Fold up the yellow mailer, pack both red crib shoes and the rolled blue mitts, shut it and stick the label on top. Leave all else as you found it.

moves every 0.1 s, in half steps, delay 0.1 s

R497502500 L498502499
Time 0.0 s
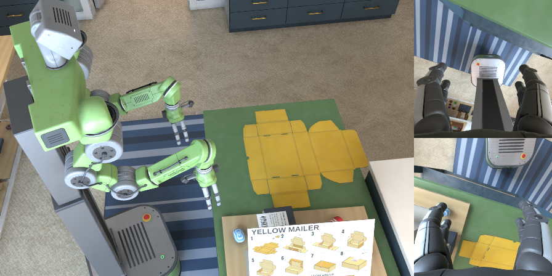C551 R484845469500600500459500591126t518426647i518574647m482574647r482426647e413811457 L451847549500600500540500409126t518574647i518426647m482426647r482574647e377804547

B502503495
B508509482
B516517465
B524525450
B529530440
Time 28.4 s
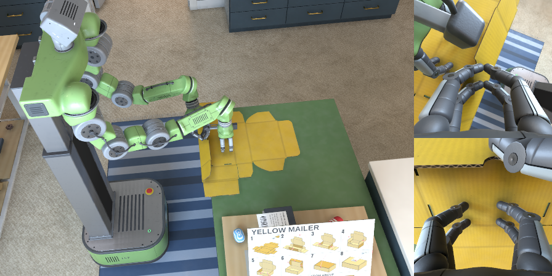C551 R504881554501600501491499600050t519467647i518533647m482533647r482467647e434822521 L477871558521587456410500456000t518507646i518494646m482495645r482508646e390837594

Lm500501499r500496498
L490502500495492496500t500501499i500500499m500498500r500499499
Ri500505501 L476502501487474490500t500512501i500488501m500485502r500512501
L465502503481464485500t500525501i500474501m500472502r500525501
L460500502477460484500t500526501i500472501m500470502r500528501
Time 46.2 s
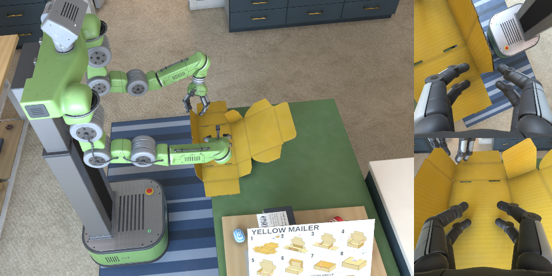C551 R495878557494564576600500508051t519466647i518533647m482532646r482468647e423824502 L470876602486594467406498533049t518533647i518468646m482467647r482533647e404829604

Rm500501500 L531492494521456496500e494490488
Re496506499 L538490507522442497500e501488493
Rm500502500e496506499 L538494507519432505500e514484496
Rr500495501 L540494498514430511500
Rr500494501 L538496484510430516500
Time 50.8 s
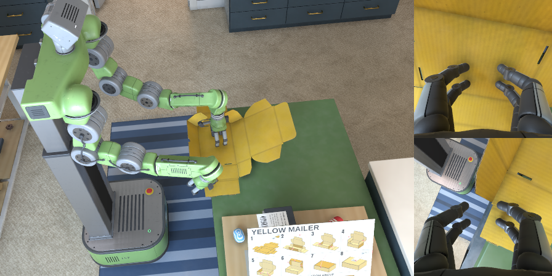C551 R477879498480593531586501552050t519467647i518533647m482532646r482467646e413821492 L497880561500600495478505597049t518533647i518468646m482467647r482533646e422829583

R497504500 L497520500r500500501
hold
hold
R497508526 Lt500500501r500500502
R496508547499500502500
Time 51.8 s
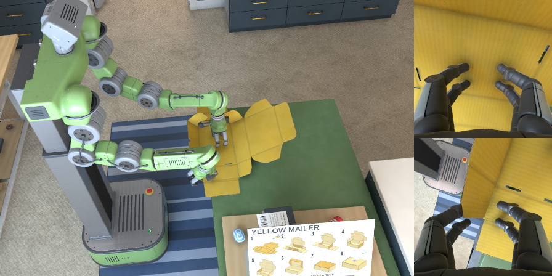C551 R478878508486596526593503538050t519467647i518533647m482532647r482467646e410823496 L497880561501600497478504597049t519533647i518468646m482467647r482533646e423829583

R544480515485548506500e537476511 Lr500501502
R540486529488534511500 Le496510505
R535490543493520512500
R523494551497508510500
R512496556498502509500
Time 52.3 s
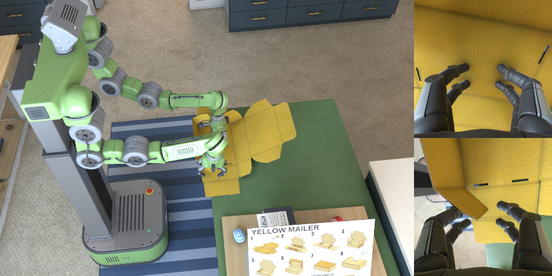C551 R489873514488598516599513499051t518467647i518533647m482533647r482467646e421818500 L497880561501600497478503597049t519533647i518468646m482467647r482533646e423829583

R499504556
R491510554502502501500
R481516546
R476520537t500499500
R474524530500500500500
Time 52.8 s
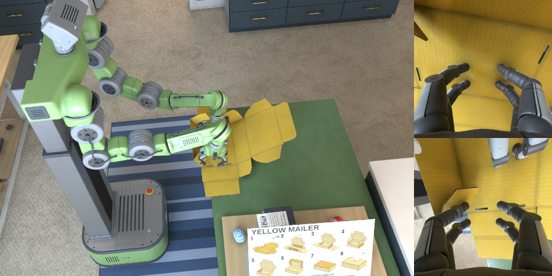C551 R488874527485597516599516498050t518468647i518533647m482533647r482467646e422817504 L497880561501600497478503597049t519533647i518468646m482467647r482533646e423829583

R476524527 Lt499501500
R485516516
Rt500499500 Lr500502502
hold
hold
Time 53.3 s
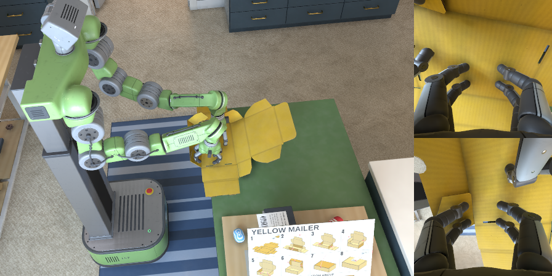C551 R483878532485598516599516498050t518467647i518533647m482533647r482468646e418819506 L497880561501600497477504597049t518533646i518468646m482467647r482533646e423829583

Rr500498501
R502504501
Lt500500501
R500506503
Rr500498500
Lt501501500
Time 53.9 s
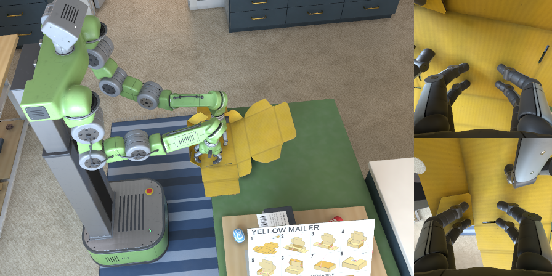C551 R483878533484597516599516498051t518467647i518533647m482533647r482468647e418819506 L497880561501600497478503597049t518533647i518468646m482467647r482533647e423829583

Rr500497500
R502500497 Lr500502502
R515486481500500497500
R528472461501500493500
R530470442502496491500r500501500
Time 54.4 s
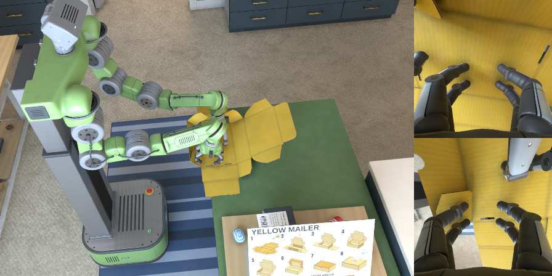C551 R485876530486598516599515498051t518467647i518533647m482533647r482466647e419819505 L497880561501600497478504597050t519533647i518468646m482467647r482533647e422829583

R529478428505490491500
R532488421504488488500
R539498419503492487500 Lr500503502
R557516431497500490500 Lt499500500
R576528446492510494500
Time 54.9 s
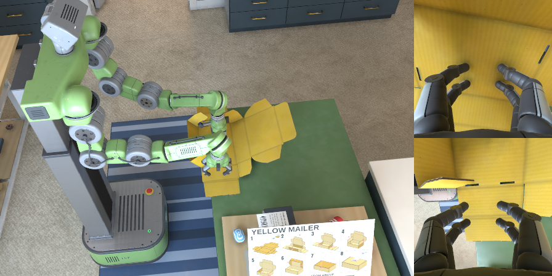C551 R497872508495598518600504505051t518467647i518533647m482533647r482466647e424818497 L497880561502600497478504597050t519533647i518468646m482467647r482533647e422829583

R588534457490514497500
R591534465490514497500
R597528480492510497500
R595524496 Lt501500500
R560514504497502498500
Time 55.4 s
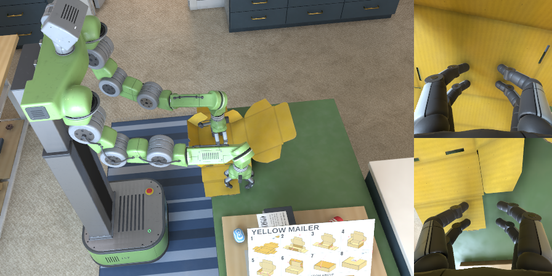C551 R522880499497599513600504495051t518467647i518533647m482533647r482466647e447813495 L497880561502600497477503597050t518533647i518468646m482467647r482533647e422829583

hold
R501502506 Lt500499500
hold
hold
hold
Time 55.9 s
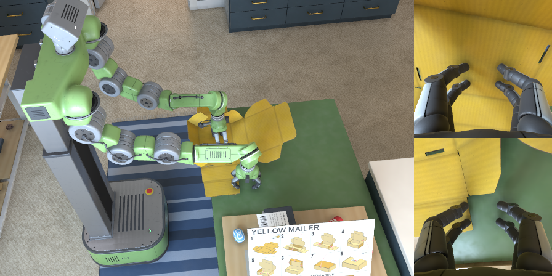C551 R524880500498599512600502495051t518467647i518533647m482533647r482467647e449812495 L497880561502600497478504597049t519533647i518468646m482467647r482533646e422829583

hold
R502502504
Rr500501500e500504500 Le499500504
hold
hold
hold
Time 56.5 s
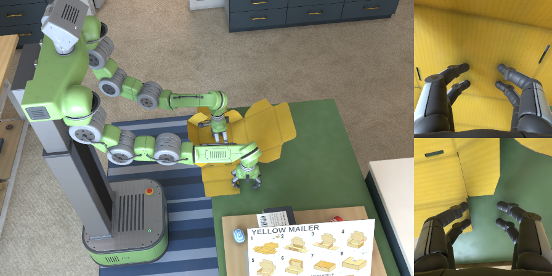C551 R524880500498599512600502495051t518467647i518533647m482533647r482467647e449813496 L497880561502600497478504597049t519533647i518468646m482467647r482533646e422829583

R499500524501500498500
R494498546501498498500
R482496545505486497500 Lt499499501
R471492530509472492500
R462486513510460490500
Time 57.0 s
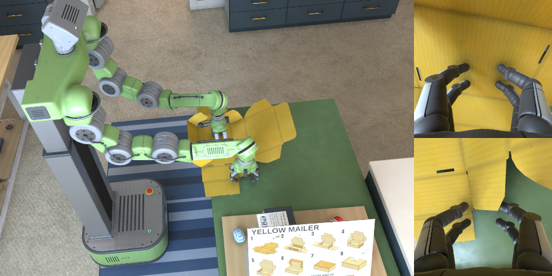C551 R521879509501599515600498505051t518467647i518534647m482533647r482467647e443816498 L497880561501600497478504597049t519533647i518468646m482467647r482533647e422829583

R458480505509454492500 L496522502
R463474511504452495500i500498500
R469472524497454498500 Lt499500500
R479476539495454496500i500497500
R487486551498456496500i500497500
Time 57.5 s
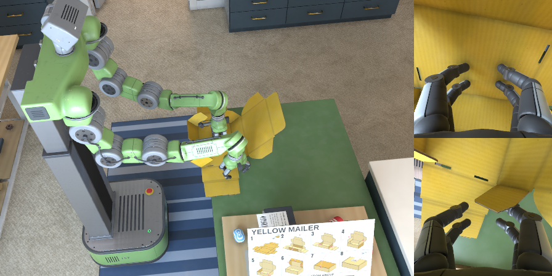C551 R512871513500598518588492547052t518467647i518534647m482533647r482467647e436818500 L497880561501600497478503597049t518533647i518468646m482467647r482533647e423829583

R495498557501466496500i500497500
R502508558501478496500 Lt500500499
R506518551500488497500 Lr500503501
R509526543500494500500
R511530537i500501500
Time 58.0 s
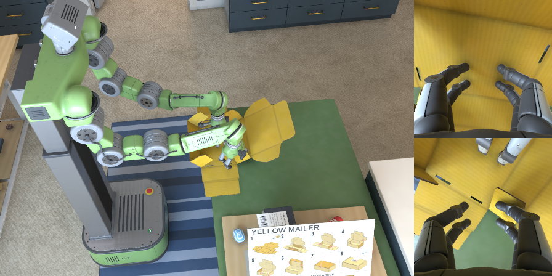C551 R512873526499598517577490563048t518467647i518531647m482533647r482467647e436819505 L497881561502600497478504597049t518533646i518468646m482467647r482533646e422829583

R510528533i500502500
R507518521 Lt501500501
Ri500502500
hold
Rm500502501 Lr500503503
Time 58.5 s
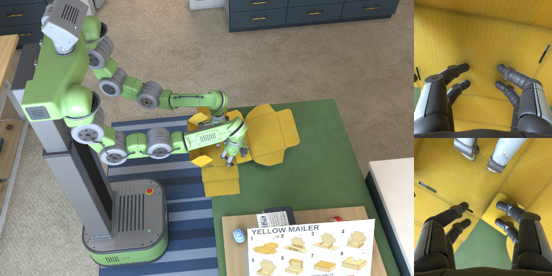C551 R514877532499598518577490563050t518467647i518532647m482531646r482467647e439819508 L497881561501600497478504597049t518533646i518468646m482467647r482533646e422829583

R498500499m500503501
R495484491 Lt500501501r500504503
R491466485
R492450488m500500499e497482495 Lr500504502e499502504
R493442492
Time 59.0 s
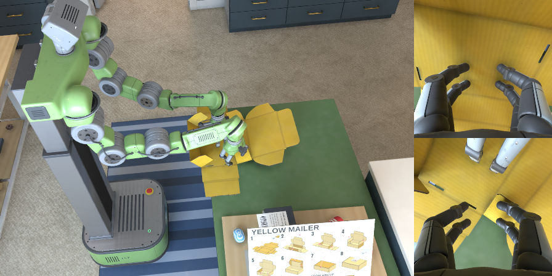C551 R512871530499598518577489563050t518467647i518533646m482534647r482467647e437818507 L497880561502600497478504597049t519533647i518468646m482467647r482533647e422829583

R497434498498496499500m500499500
R498436499497488498500 Lt500501500
R505454497493462489500
R508478493486434482500
R509492492483422479500
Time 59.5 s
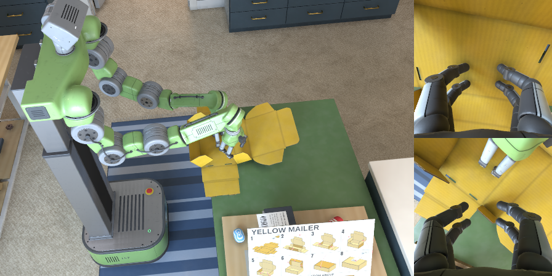C551 R512856528502599514562487578050t518467647i518533646m482533647r482467647e437812507 L497880561502600497478504597049t519533647i518468646m482467647r482533647e423828583

R511498493481420479500
R512498492479420481500
R510498490478426485500
R505500494486454492500 Lr500504502
R500502500495484496500
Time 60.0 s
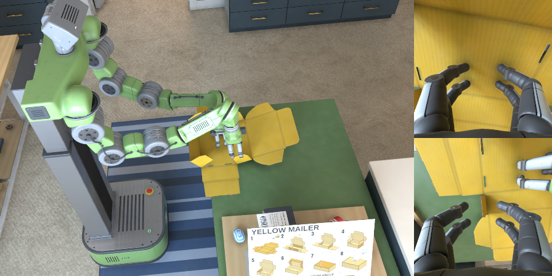C551 R515854525514599502492499600050t518467647i518533646m482533647r482467647e436819509 L497880561502600497478504597049t519533647i518468646m482467647r482533647e422829583

R500504503
hold
R500506500
R497520500
R496536499 Lt500502500
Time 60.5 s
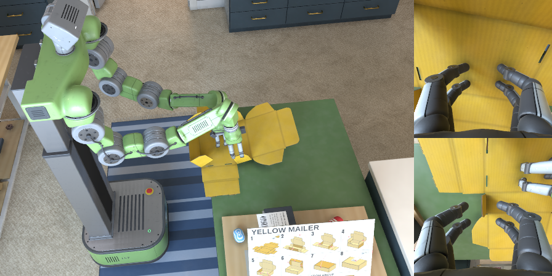C551 R515855525514599502491500600050t518467647i518533646m482533647r482467647e435819509 L497880561502600497478504597049t519533647i518468646m482467647r482533647e422829583

R496542499
R497542500
R500540500
R502538501
R500526500
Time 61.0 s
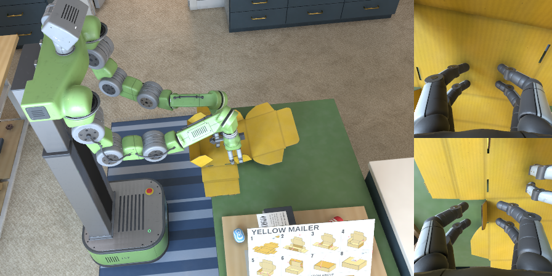C551 R515866525514599502491500600050t518467647i518533646m482533647r482467647e433825508 L497880561502600497478504597050t519533647i518468646m482467647r482533647e422829583

Lt500501500
hold
hold
R500502503
Rm500492500r500510500 Lr500505502
Rm500489501r500511500 Lt500500501
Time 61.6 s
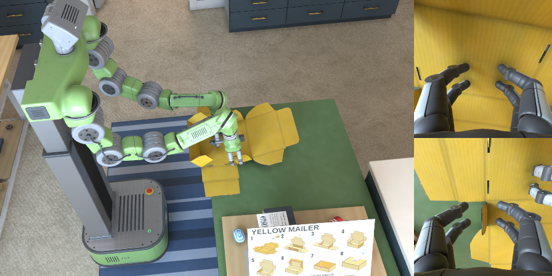C551 R514867525514599502491500600050t518467647i518533646m482532647r482469647e433826508 L497880561502600497478504597050t519534646i518468646m482467647r482533646e422829583

Rm500483496r500517496
Rm500483495r500517495
Rm500484494r500516494 Lt499500500
Rm500484493r500515493
Rm500485493r500514493
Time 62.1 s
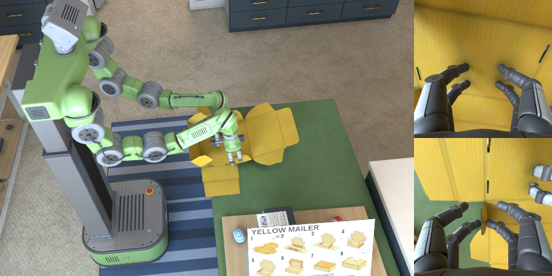C551 R515867525514599502491500600050t518467647i518533646m482509641r482492641e433826508 L497880561501600497478504597050t518533647i518468646m482467647r482533646e423828583

Rm500485492r500514492
Rm500485492r500514492
hold
Lt500499500
Rm500486492r500514492
hold
hold
Lt501499500
R500500500
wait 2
R490500500
R480498499
R474498500
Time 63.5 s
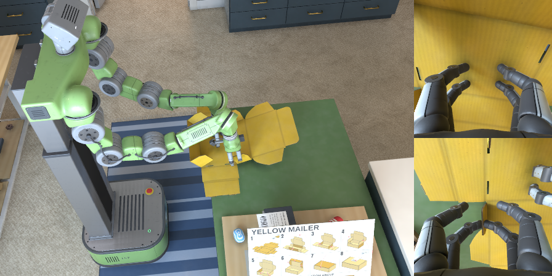C551 R514867525514599502491500600050t518467647i518533646m482507640r482493640e432826508 L497880561502600497478504597049t519533646i518468646m482467647r482533646e422829583

R476500501
R476502501 Lr500506502
R476504501499500502500 Lt500500501
R476506501
R476508501
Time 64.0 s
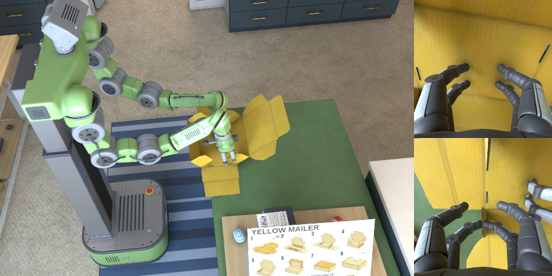C551 R507867525514599501491500600050t518467647i518533646m482507640r482493640e426828508 L497880561502600497478504597049t519533647i518468646m482467647r482533646e422829583

R476512501
R478514503 Lt499500500
R478514503
R479516501
R482520501
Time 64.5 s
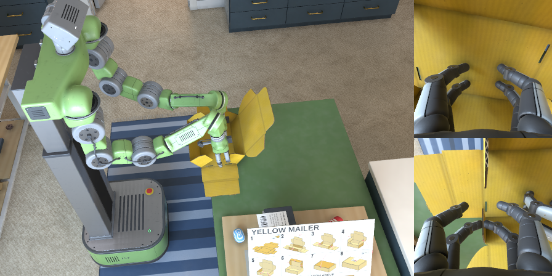C551 R501869525514599501491500600050t518467647i518533646m482507640r482493640e421831507 L497880561501600497478504597049t518533647i518468646m482467647r482533646e423828583

R483522502
R482524504
R483526502
R490524500
R497520500
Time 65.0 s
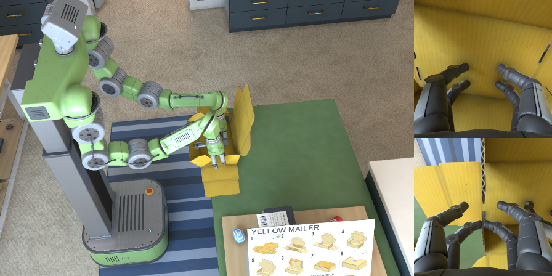C551 R496874526514599501491500600050t518467647i518533646m482507640r482493640e416834506 L497880561501600497478504597049t518533647i518468646m482467647r482533646e423828583

hold
hold
hold
L496498502496500502500
L493472505t500499500
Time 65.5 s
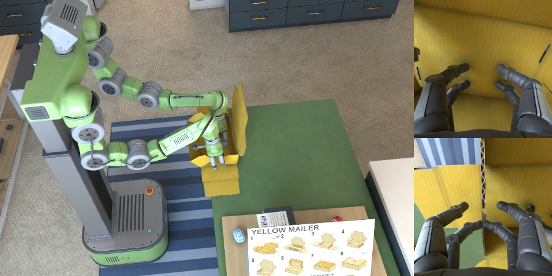C551 R496875526515599501491500600050t518467647i518533646m482506639r482493639e415835506 L497880561501600496478504598049t518533647i518468646m482467647r482533647e423828583

R500510500 L487438513498502496500t501500500r500503501
L478416521500504490500r500497499e477484510
L469410529503508487500r500495498
L465414541506508487500
L459440562506508487500
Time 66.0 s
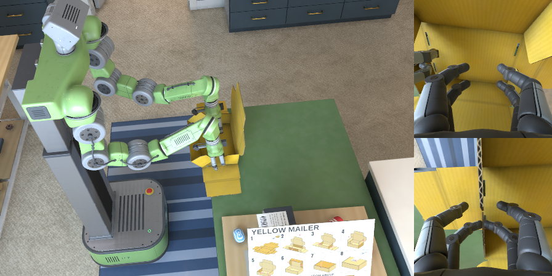C551 R496875526514599501491500600050t518467647i518533646m482507639r482493639e415835506 L491859567510599497484505599049t519533647i518468646m482467647r482534647e414825586

L454466581507508485500
L449482593508508486500
L450490588508508486500
L469498555
hold
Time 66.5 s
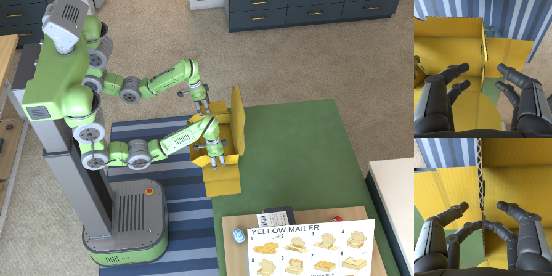C551 R496875526514599501491500600050t518467647i518533646m482507639r482493639e415835506 L480853588523597501491501600049t519533647i518468646m482467647r482533646e399831594

L499502502502500501500
hold
hold
Re500486500 L498506499
L502522497
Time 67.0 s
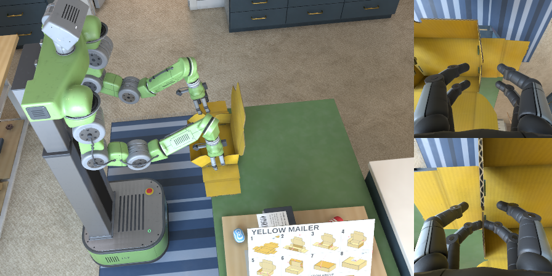C551 R496875526514599501491500600050t518467647i518533646m482507639r482493639e415835506 L480853588522597501491501600049t519533647i518468646m482467647r482533646e399830594

L507536495503498500500
L504542495
L501542498
L499542502
L499538502
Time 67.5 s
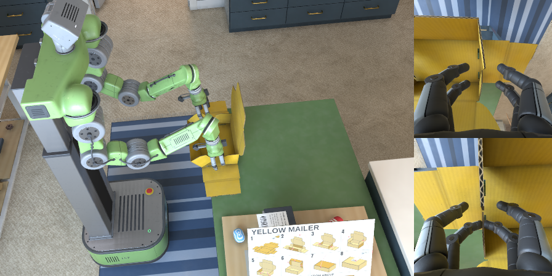C551 R496875526514599501491500600050t518467647i518533646m482507639r482493639e415834506 L481863587522597503490499600049t519533647i518468646m482467647r482533646e398835593

L497524500
hold
hold
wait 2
Lt500490500i500510500
Lt500482500i500511500
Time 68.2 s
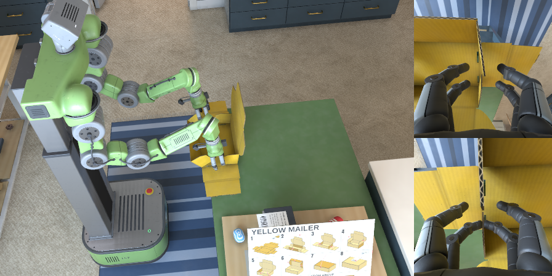C551 R496875526514599501491500600050t518467647i518533646m482507639r482493639e415834506 L481866587522597503490499600049t519533647i518468646m482467647r482533646e397837593

Lt500476495i500517496
Lt500475492i500516495
Lt500476490i500516494
Lt500483493i500515493
Lt499483492i500515493
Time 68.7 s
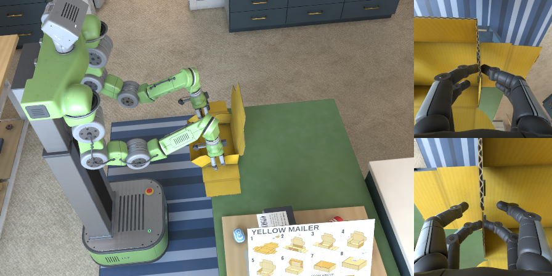C551 R496875526514599501491500600050t518467647i518533646m482507639r482493639e415834506 L481866587522597503490499600000t519501640i518486643m482467647r482533646e397837593

Lt499482492
Lt499482491
Lt499481490
Lt500479486
Lt500479484
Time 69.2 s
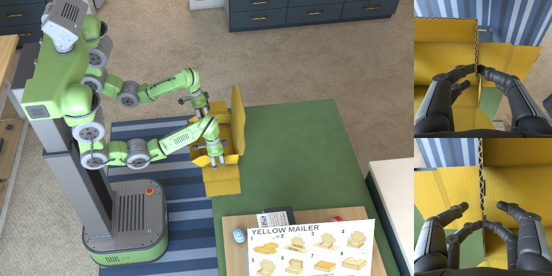C551 R496875526514599501491500600050t518467647i518533646m482507639r482493639e415834506 L481866587522597503490499600000t518494641i518481644m482467647r482533646e397837593

hold
Re502486501 L503504500e503486500
L511508499e508486499
L517512498e517492498
L518514496500500503500e522496497
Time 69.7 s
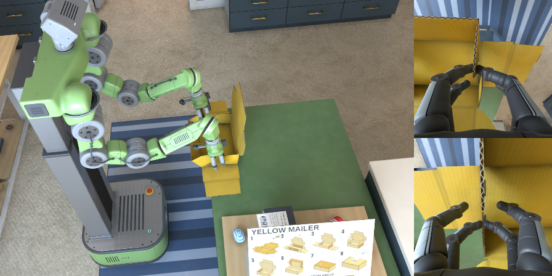C551 R496875526514599501491500600050t518467647i518533646m482507639r482493639e415832506 L483867587522597503490500600000t518493640i518480644m482467647r482533646e397835593

Re504496501 L518516496499500504500e527496498
L517516498499500504500
L517518498501500506500
L515518497499500507500
L515520497499500507500
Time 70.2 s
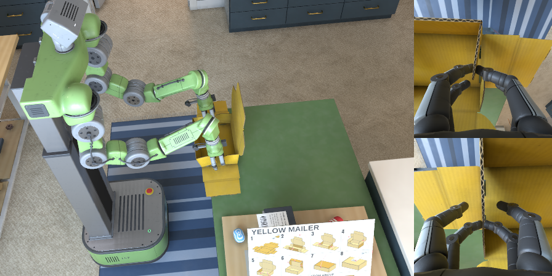C551 R496875526514599501491500600050t518467647i518533646m482507639r482493639e415832506 L488870587517599502490500600000t517492640i518479644m482467647r482533646e404834593

L514520498501500506500
L510518497499500504500
hold
L501504498501500498500
hold
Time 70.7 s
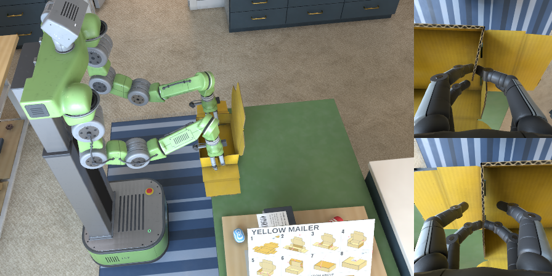C551 R496875526514599501491500600050t518467647i518533646m482507639r482493639e415832506 L490874586512599501491500600000t517492639i518479644m482467647r482533646e409833593

hold
Lm500511501r500490501
Lm500517497r500484497
Lm500517496r500483496
Lm500517495r500483495
Lm500516494r500484494
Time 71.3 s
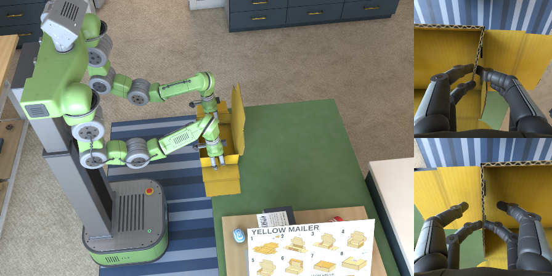C551 R496875526514599501491500600050t518467647i518533646m482507639r482493639e415832506 L490874586512599501491500600000t517492639i518479644m482481645r482520644e409833593

Lm500515493r500485494
Lm500515493r500486494
Lm500514492r500486492
hold
hold
L499504494
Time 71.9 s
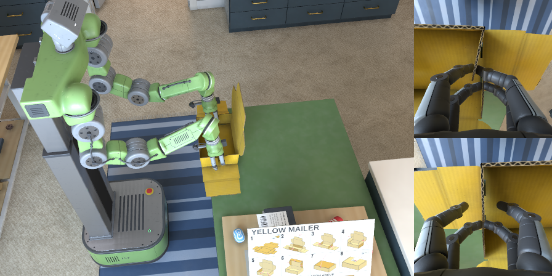C551 R496875526514599501491500600050t518467647i518533646m482507639r482493639e415832506 L490874586512599501491500600000t517492639i518479644m482494640r482508640e409833593

L499508492
L501510493
L500514497
L498518499
L498520499
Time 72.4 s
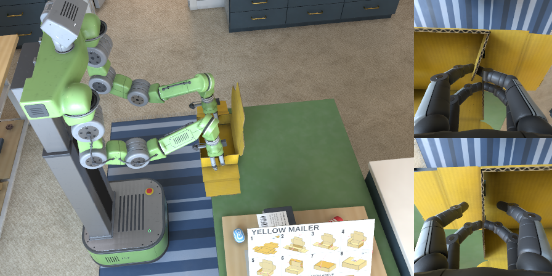C551 R496876526514599501491500600050t518467647i518533646m482507639r482493639e415832506 L491874585513599501491500600000t517492639i518479644m482494640r482508639e409833592

hold
hold
hold
R500498500m500493497r500507497
R500488500m500499500r500501500
R502472501t500499500i500501500m500501500r500499500 L498516503
